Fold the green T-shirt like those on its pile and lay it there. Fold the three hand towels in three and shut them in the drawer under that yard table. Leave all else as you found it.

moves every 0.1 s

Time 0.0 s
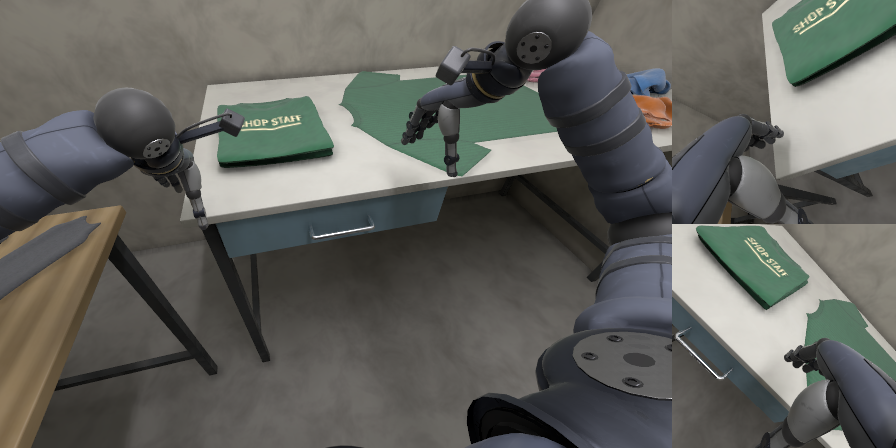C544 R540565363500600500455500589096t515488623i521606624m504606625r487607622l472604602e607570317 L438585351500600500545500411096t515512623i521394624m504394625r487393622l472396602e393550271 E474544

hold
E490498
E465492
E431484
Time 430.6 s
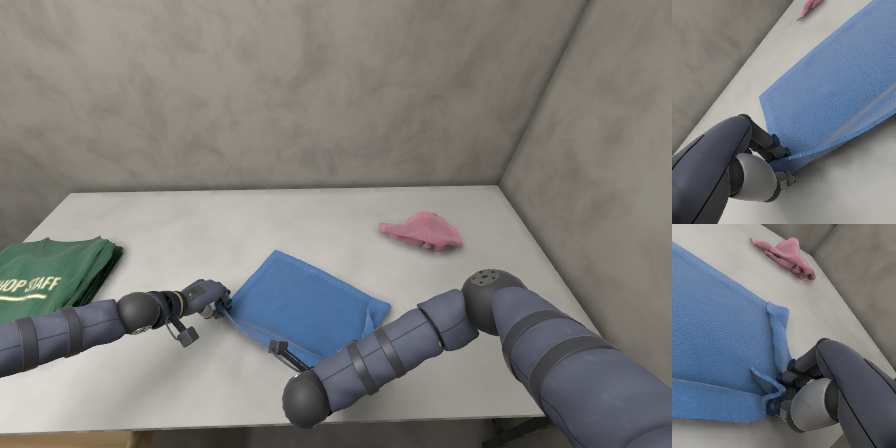C545 R509666306507599508567489573008t515535624i522559627m503558627r486560623l470564612e559596307 L430666339505599509449511414005t515460624i522441626m503439626r485439623l469437612e371577263 E500545

R501498500t500469500i499531499m501532500r499531500 L499499499t501534500i499468499m501478500r500472499l501475499
Rt500477500i499520498m502518498r502516498 L500499498i499480499r502484498l502485498
R500498500t500491499m502508498r501508498l502507498e499496502 L500498498t500512499m500491498r502494498l502492498
Rt500499500r501503499l502505498 Lm500494499
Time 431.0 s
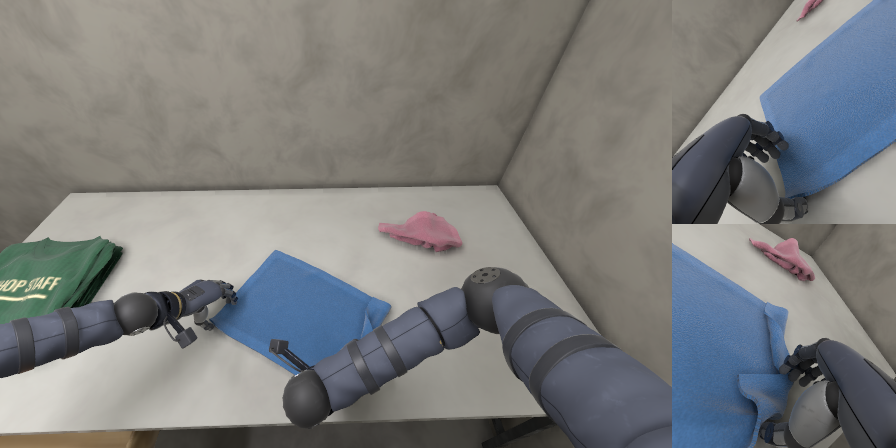C545 R509665306507599508567489573060t515509624i521584625m504583625r487583621l472584610e559595307 L429666338505599509449511415059t515491624i521416626m504418625r487416622l472415609e371577262 E500545

R499499500 L499499499t499500500
R500499500 Lr500499500
L500499499t500499500
R501498500 L500498498
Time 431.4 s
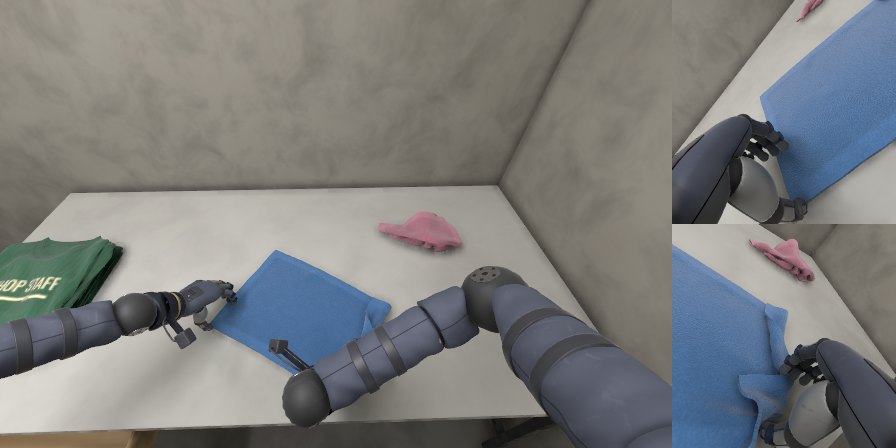C545 R509665306507599508568490573061t515509624i521585625m504584625r487585621l473587609e559595307 L429665338505599509449511415060t515491624i521416626m504415625r487415621l472413609e370577262 E500545

hold
R500498500 L499499499
L499499499
R500499500 L499499498
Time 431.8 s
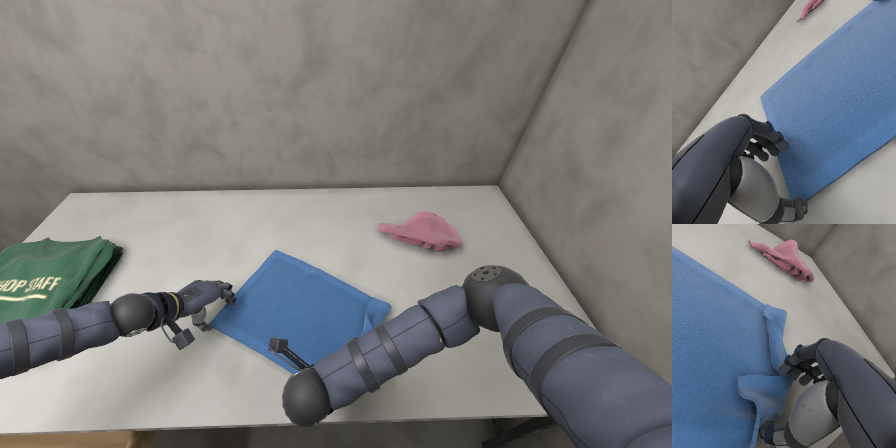C545 R509664306507599508568490573060t515509624i521585625m504584625r487585621l473587609e559595308 L429665337505599509449511414060t515491624i521416626m504415625r487415621l472413609e370576261 E500545

R500499500 L500499498
hold
hold
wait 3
R500493499 L499494498
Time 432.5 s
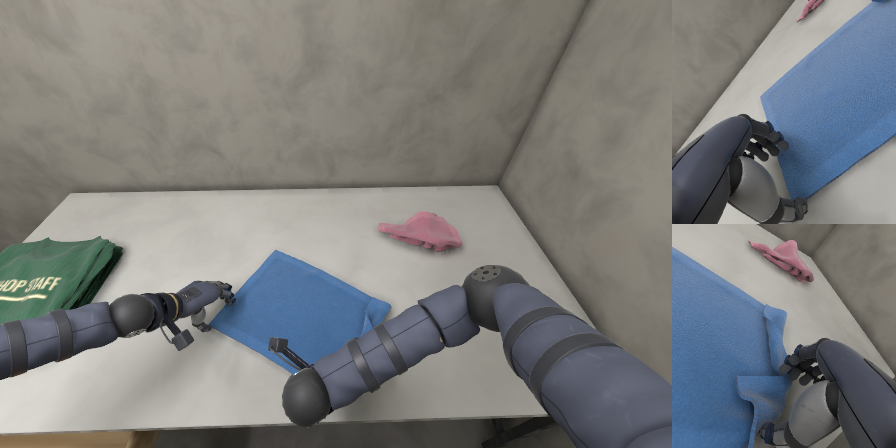C545 R509664306507599508568490573060t515509624i521585625m504584625r487585621l473587609e559595308 L429665337505599509449510414060t515491624i521416626m504415625r487415621l472413609e370576261 E500545

R500486499e499490506 L498488496
R502478500e496477512 L497483494
R503473501500499500500e496470514 L497478492499499500500
R505471505500494500500e505469513 L500474493499495500500
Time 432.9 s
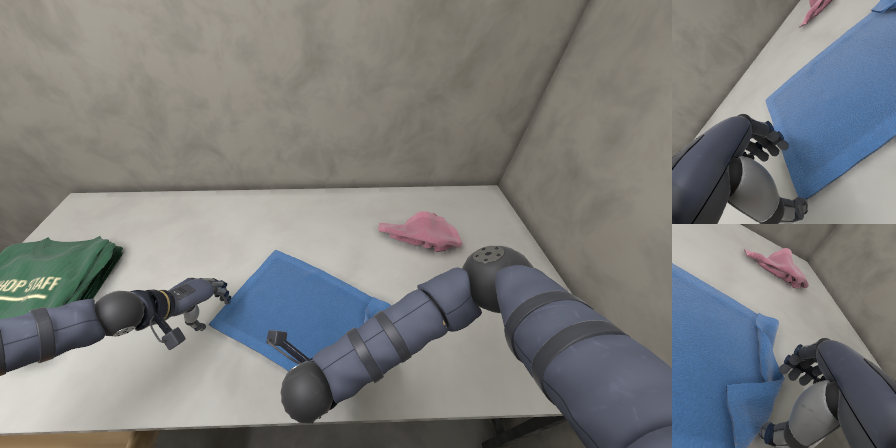C545 R509655306507599508567489573060t515509624i521585625m504584625r487585621l473587609e559586312 L428657335505599509450510414060t515491624i521416626m504415625r487415621l472413609e368571258 E500545

R509471510499489500500e515468511 L504474495499490500500
R513474519499487500500e524466509 L508476496499488500500
R514479525499486500500e528464507 L511479497499487500500
R512484528499485500500 L512483499499486500500
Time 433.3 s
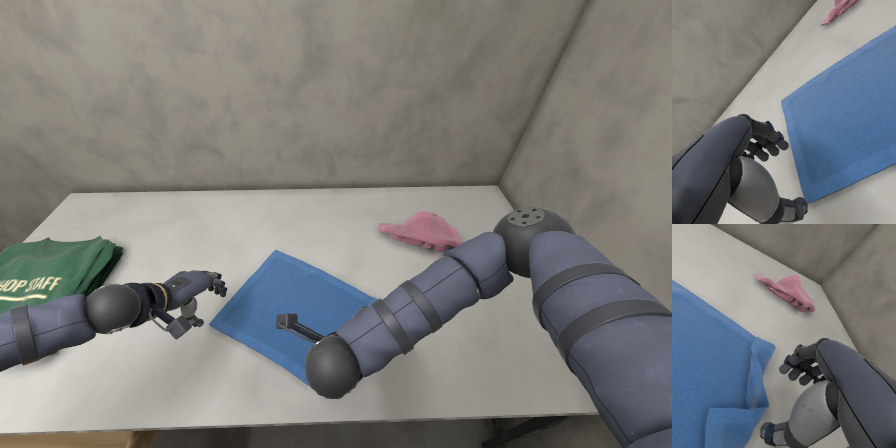C545 R514644314505600508552490585060t515509624i521585625m504584625r487585621l473587609e568571316 L430647333503600508465509407060t515491624i521416626m504415625r487415621l472413609e366569255 E500545

R509487528499484500500 L512486499499486500500
R505491525500483500500 L511490498500488500500
R502495522500483500500 L510494497500489500500
R500498520500484500500 L509496497499490500500e504505510
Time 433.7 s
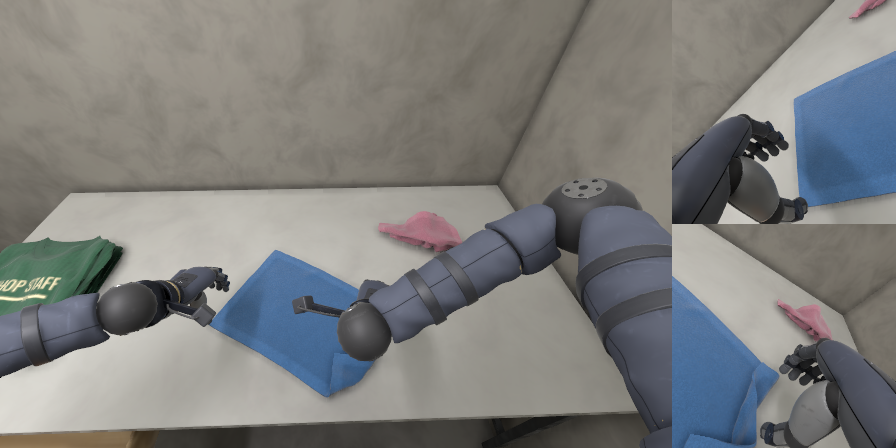C545 R516640325503600508529491595060t515509624i521585625m504584625r487585621l473587609e578560316 L435642332502600508484509402060t515491624i521416626m504415625r487415621l472413609e368572257 E500545

R499498520500484500500 L509496497499491500500
R499498519499483500500e515483496 L509496498500491500500
R498497519499483500500e513483496 L508497497500490500500
R498497519500484500500e511486496 L508497497499490500500
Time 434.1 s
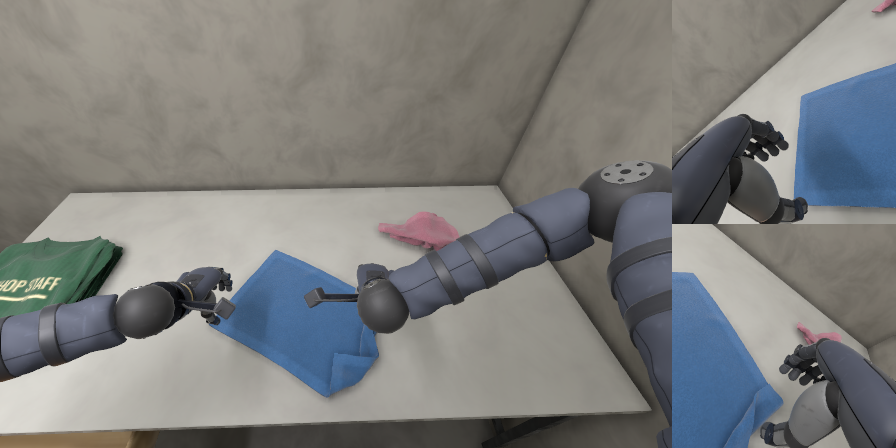C545 R516639334501600508503492600060t515509624i521585625m504584625r487585621l473587609e584553314 L439640331501600508499508400060t515491624i521416626m504415625r487415621l472413609e370575262 E500545

R497498518500484500500 L508497497499491500500
R497498519500484500500 L508497498500491501500
R496498518500484501500 L509498498500490501500
R496498518500484501500 L509497498499490500500
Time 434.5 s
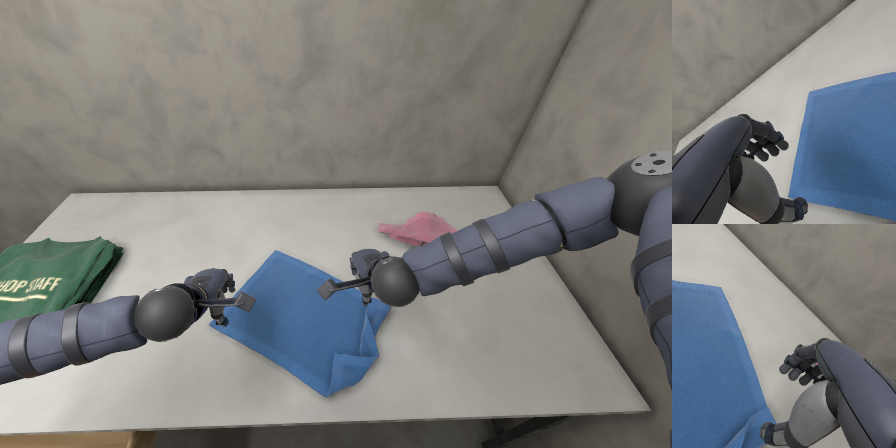C545 R514638342499600508478493597060t515509624i521585625m504584625r487585621l473587609e589550312 L443639329499600507514507401060t515491624i521416626m504415625r487415621l472413609e374580267 E500545

R495499517499483500500 L508497497499490500500
R493499516499483500500e507499497 L507498497500491500500
R492498516500484500500e505500498 L507499497500491500500
R492499516500484500500 L507498498499490500500
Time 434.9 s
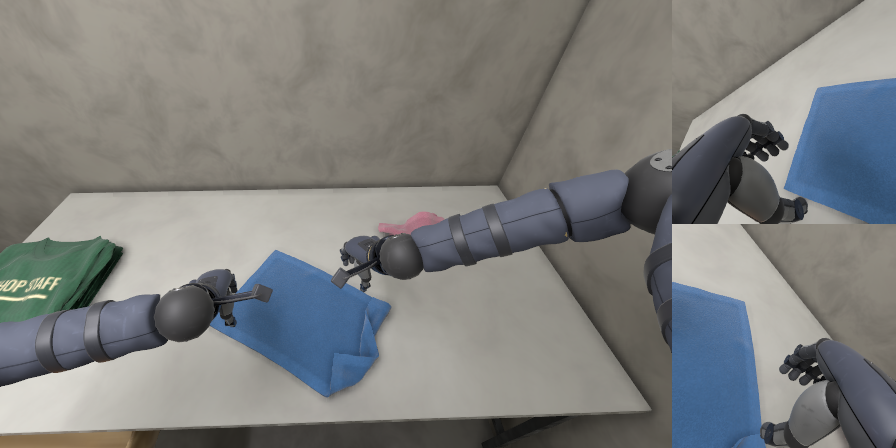C545 R511638349498600506454494589060t515509624i521585625m504584625r487585621l473587609e591548311 L446638328499600507528507404060t515491624i521416626m504415625r487415621l472413609e378584272 E500545

R490499515500484500500e494495502 L507498498499490500500
R489499514500484500500e492497503 L507499497500490500500
R488499514499483500500e489495504 L507499497500491500500
R486499513499483500500e485492505 L506499498499491500500
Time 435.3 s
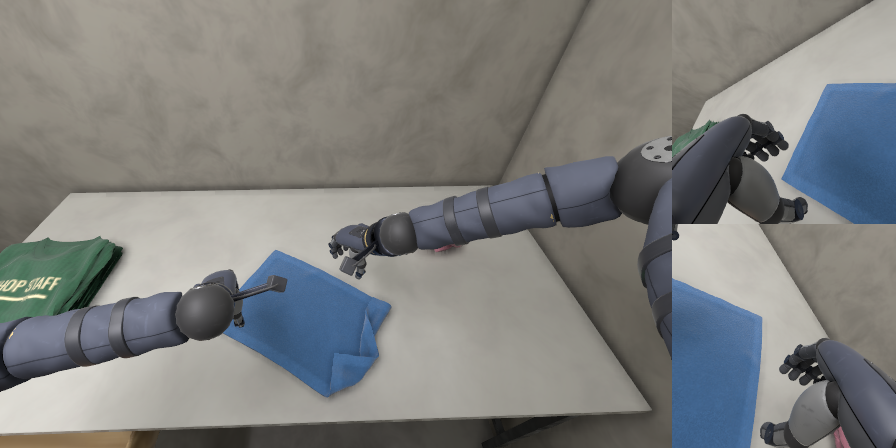C545 R506637356497600505433494574060t515509624i521585625m504584625r487585621l473587609e587545313 L449637327498600506543506410060t515491624i521416626m504415625r487415621l472413609e383589277 E500545

R486500512500484500500e478488506 L506499498499491500500
R487499509500487500500e474484506 L505499498500492500500
R489499508500490500500e476485504 L503500498500494500500
R491499507500492500500e484494503 L502500498500495500500
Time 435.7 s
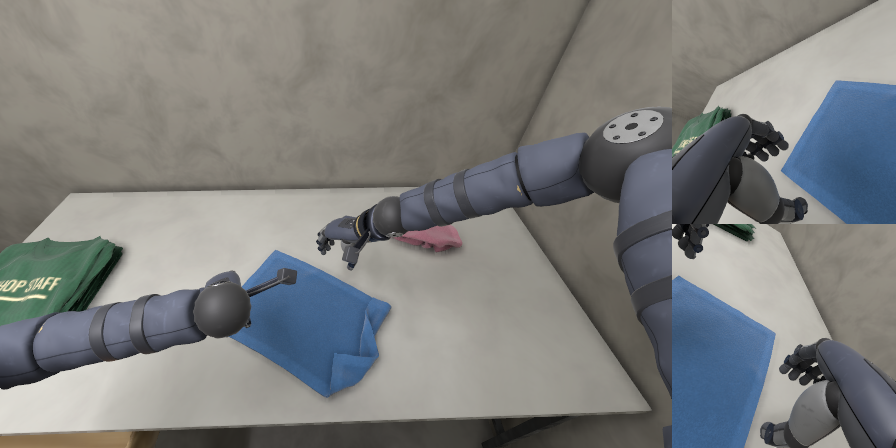C545 R500637360496600503419495559060t515509624i521585625m504584625r487585621l473587609e576539315 L451637326498600505553506416060t515491624i521416626m504415625r487415621l472413609e388592280 E500545

R490499506500492500500e495506502 L503499499500495500500
R486500507500489500500 L504499499500494500500
R483501508500486500500 L505500498499492500500
R482500508500485500500 L505500498499492500500e511501511
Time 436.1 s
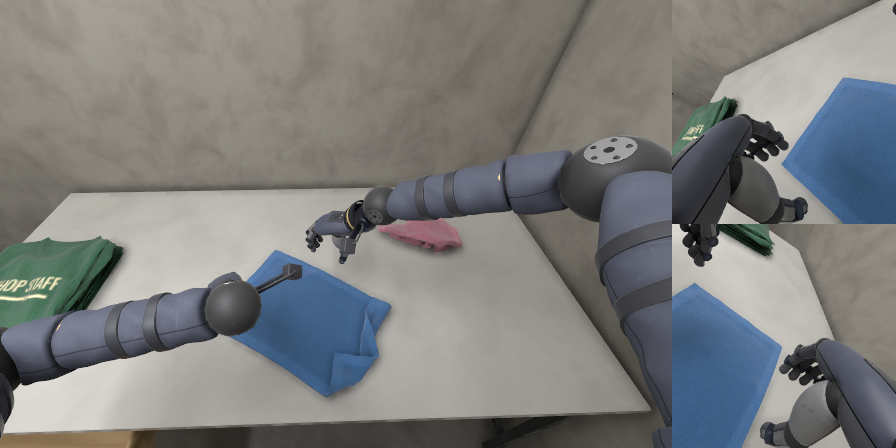C545 R494637363495600503411495545060t515509624i521585625m504584625r487585621l473587609e577550316 L452637325497600504561505421060t515491624i521416626m504415625r487415621l472413609e391595282 E500545

R481500507500486500500 L504500499500492500500e508494514
R483500505500488500500 L502500499500493500500e506490514
R486500503500491500500 L502500498500495500500e504487513
R492500502 Le502490509
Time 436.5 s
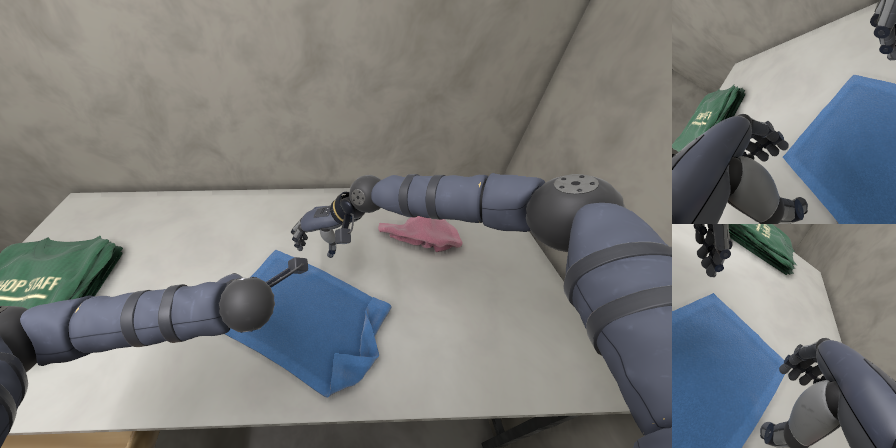C545 R487637366495600501404495529060t515509624i521585625m504584625r487585621l473587609e573561317 L454637325497600504569505428060t515491624i521416626m504415625r487415621l472413609e394591288 E500545

R498500500
L500499500499500500500
hold
hold
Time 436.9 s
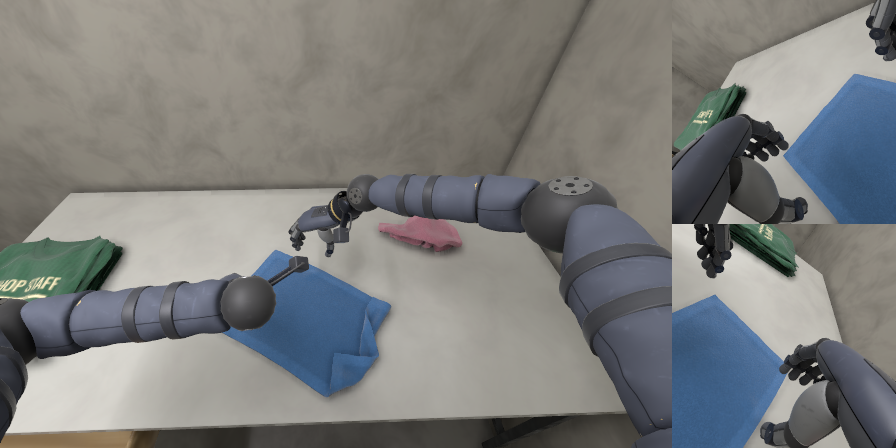C545 R486636366495600501404495528060t515509624i521585625m504584625r487585621l473587609e572562317 L454636325497600503569505428060t515491624i521416626m504415625r487415621l472413609e394590289 E500545

R498503502500499500500t500503500i500497500m500498500r500497500l500497500 L501504500500499500500t500497500i500502500m500502500r500503500l500503500
R495508503t500504500i500498500m500499500 L503509501t500496500i500501500m500501500
R492513503500499499500t501512499i500494500m500497500 L504513501500498500500t500488500i500505500m500503500
R490517505t500503500i500498500m500499500 L504516502500497499500t500498500i500501500m500501500
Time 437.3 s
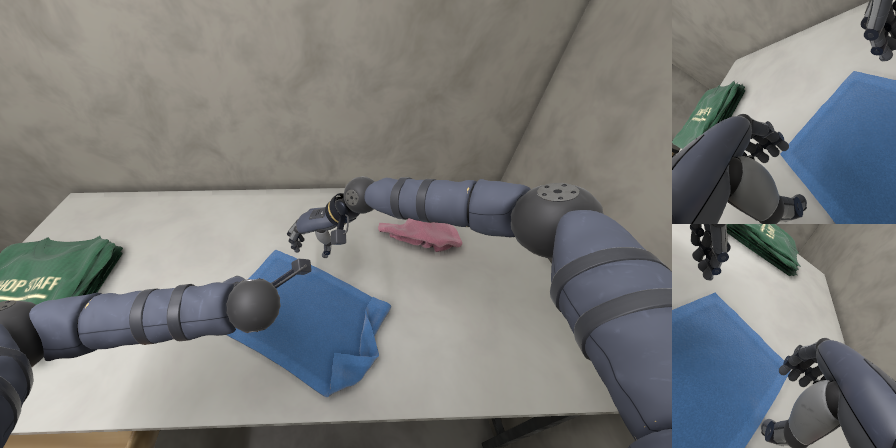C545 R484640367496600501404495527054t515514624i521582625m504583625r487582621l473584609e569565317 L455640325497600503571505430054t515486624i521417626m504417625r487418621l472416609e396592289 E500545

R490520505500499499500t500509499i500494500m500496500 L504520502499497499500t500491499i500505499m500503500
R491523504t500495500i500501500m499500500 L504523501499496499500t500505500i501500500m500501500
R493524504500499499500i500502500 L504525500500496499500i500499500
R496526503m500501500 L503526500500497500500i500498500e507509498
